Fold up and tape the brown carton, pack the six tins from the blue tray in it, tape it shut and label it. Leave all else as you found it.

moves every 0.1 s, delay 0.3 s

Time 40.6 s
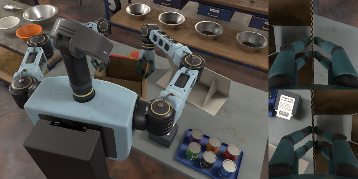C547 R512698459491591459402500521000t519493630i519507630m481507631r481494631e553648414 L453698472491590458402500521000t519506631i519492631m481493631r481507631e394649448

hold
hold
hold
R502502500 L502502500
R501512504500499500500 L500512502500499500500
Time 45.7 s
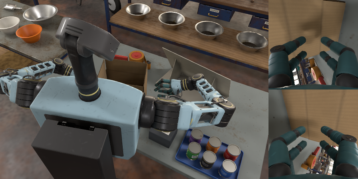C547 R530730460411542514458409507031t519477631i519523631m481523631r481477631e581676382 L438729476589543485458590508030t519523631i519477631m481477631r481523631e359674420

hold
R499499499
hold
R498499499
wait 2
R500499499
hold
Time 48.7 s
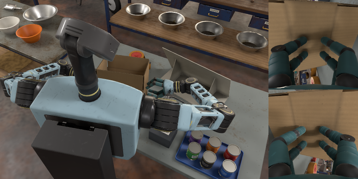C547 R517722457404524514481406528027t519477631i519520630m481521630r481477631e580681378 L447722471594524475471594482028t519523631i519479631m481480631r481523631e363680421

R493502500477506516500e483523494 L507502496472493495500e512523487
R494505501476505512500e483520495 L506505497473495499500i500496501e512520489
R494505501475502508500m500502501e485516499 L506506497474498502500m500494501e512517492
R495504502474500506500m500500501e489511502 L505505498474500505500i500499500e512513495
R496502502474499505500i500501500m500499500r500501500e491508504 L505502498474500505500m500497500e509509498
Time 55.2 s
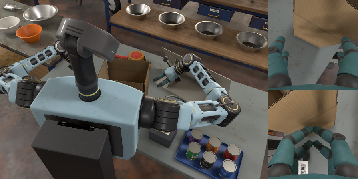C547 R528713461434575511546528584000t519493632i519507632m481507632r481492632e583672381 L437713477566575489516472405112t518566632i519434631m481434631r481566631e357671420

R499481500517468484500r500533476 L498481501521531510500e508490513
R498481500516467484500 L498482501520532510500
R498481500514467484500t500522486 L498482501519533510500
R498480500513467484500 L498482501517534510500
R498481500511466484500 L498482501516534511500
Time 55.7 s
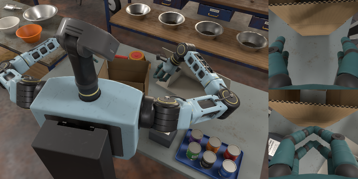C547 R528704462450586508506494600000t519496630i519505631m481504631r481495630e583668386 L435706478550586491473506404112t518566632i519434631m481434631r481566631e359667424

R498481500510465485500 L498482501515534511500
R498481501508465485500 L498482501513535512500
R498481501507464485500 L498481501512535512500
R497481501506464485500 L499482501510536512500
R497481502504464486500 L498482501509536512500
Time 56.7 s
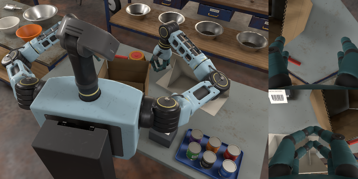C547 R527689463488599502413488547000t519496630i519505631m481504631r481495630e575658402 L433691480512599498402511484112t518566632i519434631m481434631r481566631e369660436

R499499500
hold
hold
hold
hold
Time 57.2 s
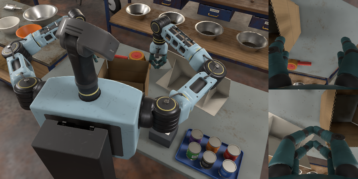C547 R526686466500600500401500516000t519496630i519505631m481504631r481495630e571650406 L432686481500600500401500517112t518566632i519434631m481434631r481566631e372651438

L499500499
hold
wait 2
R500510497 L500510498
R500521495 L500521497500501500500
R500530494500501500500 L500530496
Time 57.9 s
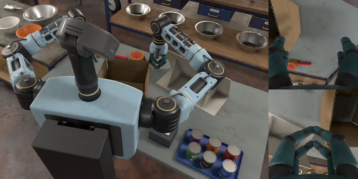C547 R526686466500600500401500516000t519496630i519505631m481504631r481495630e572650406 L432687481500600500401500516112t518566632i519434631m481434631r481566631e372651438

R498531494 L501531496
R494527496 L505527496
R487521499 L511521495
R475511502 L521513494
R464505505 L530507493
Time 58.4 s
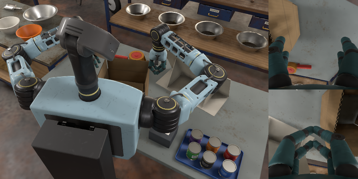C547 R526696464500600500401500517000t519496630i519505631m481504631r481495630e573654405 L432697480500600499401500517112t518566632i519434631m481434631r481566631e371655437

R457506507 L534507493
R456512507e472503522 L535512493
R461520506 L531520493
R468526504 L528525494i500496498
R477531503 L521529495m500497499
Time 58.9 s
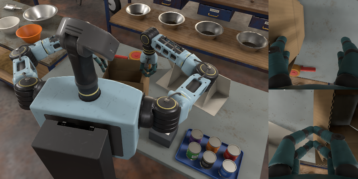C547 R513701466500600500401500517000t519496630i519505631m481504631r481495630e567657410 L443702478500600499401500517112t518566632i519437632m481436632r481566631e376658440

R484532501 L515532496i500495498
R491531500 L508532497i500495498m500496499
R496527499 L502531498i500498499
R500519499 L499523499
R501511499 L498514499m500497499
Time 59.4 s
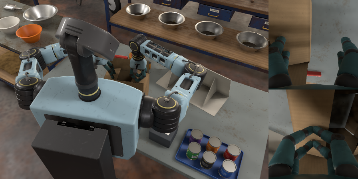C547 R502713468500600500401500517000t519496630i519505631m481504631r481495630e558661415 L452713476500600499401500517112t518566632i519434631m481435632r481566631e384663442

R502505499
R502500499 L499499499e499496501
R503488499 L500479500i500501501m500501500
R504473499 L501457500
R505462498 L502440499m500503501
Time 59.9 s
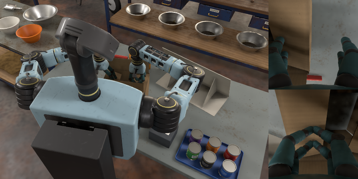C547 R501719468500600500401500517000t519496630i519505631m481504631r481495630e557664415 L452721476501600500401501517112t518566632i519432630m481431630r481566631e384666441

R505459498 L505437498i500503501
R506464496e504482501 L519446498
R508470495500502500500 L536461499i500501500
R511475494500508503500 L553478499
R512477493500516507500 L562491499
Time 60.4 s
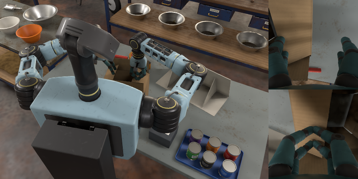C547 R502707468499600500401499517000t519496630i519505631m481504631r481495630e558660415 L453701476500600500401500517112t518566632i519434631m481433631r481566631e384659443

R512478493500523510500 L566497499
R512478492499527512500 L563499499
R511478492498529512500 L544499498
R510478491498529513500 L522500498
R508480489497529513500
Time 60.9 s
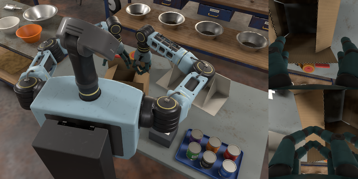C547 R507696466492600501407492536000t519496630i519505631m481504631r481495630e564656412 L477694477499600499401499517112t518566632i519434631m481433631r481566631e405654448

R507482486495528513500
R506485482494528513500
R505490479493528514500
R503495476492528514500e521504472
R501499475491527515500e520503471 Le500495500
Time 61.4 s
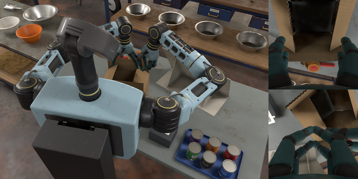C547 R511687461474596505434478572000t519496630i519505631m481504631r481495630e573657405 L485694477500600499401500517112t518566632i519434631m481433631r481566631e416653448

R499501474490526515500
R498502474489526515500
R497502474488526515500
R498502475487525515500
R498502475486524515500
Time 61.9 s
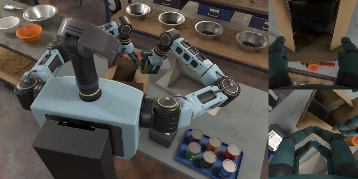C547 R512686451456590508474479594000t519496630i519505631m481504631r481495630e582658392 L485694477500600500401500517112t518566632i519434631m481433631r481566631e416652448

R498502476486522514500
R498502482490516510500
hold
hold
hold
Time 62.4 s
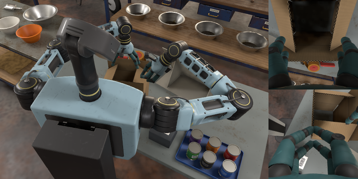C547 R511687441441580510513497599000t519496630i519505631m481504631r481495630e588659377 L485694477500600499401500517112t518566632i519434631m481433631r481566631e416652448

hold
hold
hold
L498499498
hold
L498499499
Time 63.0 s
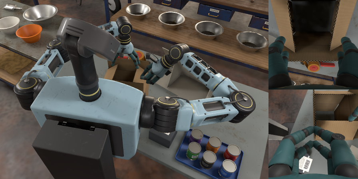C547 R511687440439579511517500599000t519496630i519505631m481504631r481495630e589658374 L485694477500600499401500517112t518566632i519434631m481433631r481566631e416652448

hold
hold
R499503500 L499519500
R500507501500499500500 L499539501
R501511503 L499555502500499500500
R501512504500499500500 L499556503
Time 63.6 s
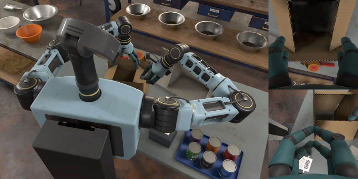C547 R511687440440579511517500599000t519496630i519505631m481504631r481495630e589658374 L485694477500600500401500517112t518566632i519434631m481433631r481566631e415652448

R501515502 L499546501
R500518500 L498534500m500501500
R499518499 L498520499t500500499
R499516499
Lt501501499
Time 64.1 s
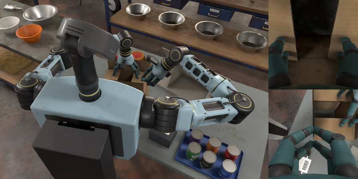C547 R511692441439579510516500599000t519496630i519505631m481504631r481495630e589660374 L485715478499600499401500516112t518566631i519434631m481433631r481566631e416661447

R499504500 Li500499500
R499501505
R500501510
R501502516 Lm500501501r500499500
R502504520t500520488i500468478m500470479r500530480
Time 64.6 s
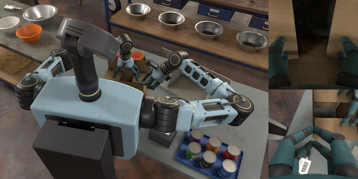C547 R512697441439579510516500599000t519496630i519505631m481504631r481495630e589661373 L485718478500600500401500516112t519566631i519434631m481434631r481566631e416663446

R503507523t500522486i500465474m500467475r500533476
R503510524 Lt500500501
R503514524m500467476
R503518524
R503521522 Lt499499500
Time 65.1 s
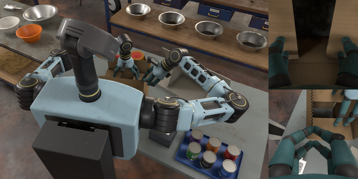C547 R513698448439579509515500599000t519495630i519505631m481504631r481495631e587663378 L485718478500600500401500516112t519566631i519434631m481434631r481566631e416663446

R502523520t499519489i500469479m500471480r500528481 Lr500500501
R502524517t499514493i500476485m500476485r500523486e493507511
R501525514t499510496i500481490m500482491r500518491e494505509 Li500500501
R500525510t499506498i500486493m500488494r500512494e494507507
R500524507t499504499i500490495m500491496r500509496e494508505
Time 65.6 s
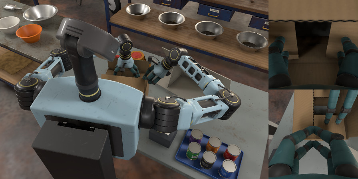C547 R514706458439578509515500599000t520497629i519504631m481504631r481495631e583667385 L485718478500600500401500516112t518566631i519434631m481434631r481566631e416663446

R499523504t499506498i500488494m500489495r500510495
R499521502t499507497i500486493m500488494r500512495 L498498498i500501499
R499515500t499508497i500484492m500487494r500513494 L496484495
Rt499509496i500483491m500485493r500514493 L491469489r500500499
Ri500482490m500484492r500515492 L482470475t501500500m500501500
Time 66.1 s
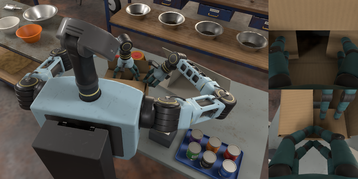C547 R515716462439578510516500599000t520496631i519507632m481505631r481494631e581670387 L485718478500600500401500516112t518566631i519434632m481434631r481566632e416663446

Rt499510495i500481489m500483491r500517491 L473481462
Rt499510495i500479489m500482490r500518491 L468494454i500499500m500499500e458504499
Rt499511495i500478488m500481490r500519490 L467502455e461505497
Rt498512494i500477487m500480488r500520489 L476512467
R500500500i500476486m500479488r500521488 L487520481
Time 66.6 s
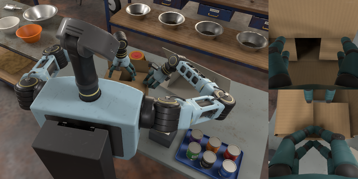C547 R515718462439578510516500599000t520497630i519507632m481505631r481494631e581671387 L479709469500600501401500516112t519566631i519435631m481435631r481566631e408661447

R506482504t499513493i500475485m500478486r500522487 L495518493
R512462508t499514493i500474484m500477486r500523486
R510444513t499515492i500473483m500476485r500524485
R502438518i500472482m500475484r500525484 Lt499500500m500501500r500500501
R496443527t499516491i500471481m500474483r500526483e487481531
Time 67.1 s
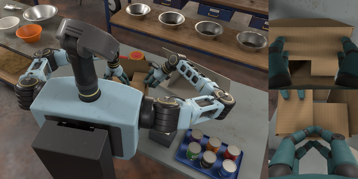C547 R516715463439579510516500599000t519497630i519507632m481505631r481494631e581671387 L472715458500600500401500516112t519566631i519434631m481433631r481566631e397665445

R497453537t499517490i500470480m500473482r500527482e480481538
R502470549i500469479m500472481r500528482
R508488555t500518489i500468478m500471480r500529480 Li500501500m500501500r500499500
R509511551t500519489i500467477m500470479r500530480
R507527539t500519488i500466475m500469477r500531478
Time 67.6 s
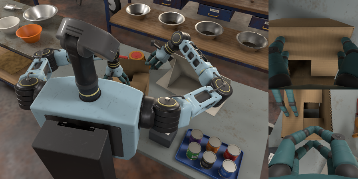C547 R517692474439579510516500599000t519497630i519506632m481504631r481495631e578663397 L472715458500600500401500516112t518566631i519434631m481433631r481567631e397665445

R504530521t499520488i500465475m500468477r500532478
R501523506t499521487i500464473m500467475r500533476 Li500501501m500502500
R500514494
R498506488
R497503485 Lt501500500m500502501
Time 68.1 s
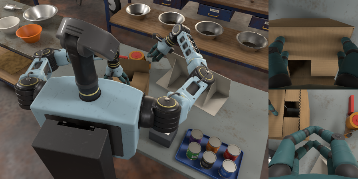C547 R520697492439579509515501599000t519497630i519506632m481504631r481495631e564662411 L472715458500600500401500516112t518566631i519434631m481433631r481566631e397665445

R496502482
R496503479 Lr500498500
R495506476
R495510475e515505482
R495513475
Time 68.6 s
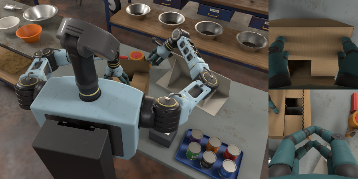C547 R520700487439579510516499599000t519498629i519506632m481504631r481495631e568665407 L472715458500600500401500516112t519566631i519434631m481434630r481567631e397665445

R495517476 Lt499500500m500502501r500499501
R496519479
R496521483
R497521486 Lm500502501r500498501
R497520488500499500500 Lm500502501
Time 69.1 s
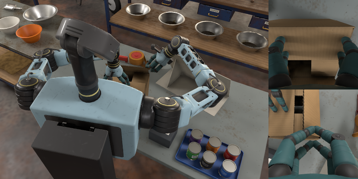C547 R518704477439579511516499599000t519498629i519507632m481504631r481495631e574667399 L472715458500600500401500516112t519566631i519434631m481434631r481566631e397665445

R498520489 Lm500502501r500498501
R498520492t499520488 Lm500502501
R498520494 Lm500503502
R499520496 Lr500498501
R499518498
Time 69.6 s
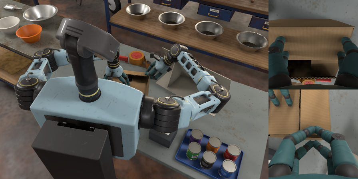C547 R517711471439578510516499599000t519498629i519507632m481504631r481495631e577670394 L472715458500600500401500516112t518566631i519434631m481434631r481566631e397665445

R499513499 Lt500500501i500501500
R499507499 L499500500
R499497500 L499494499
R500489501 L499487498i500501500
R500481504 L499480496
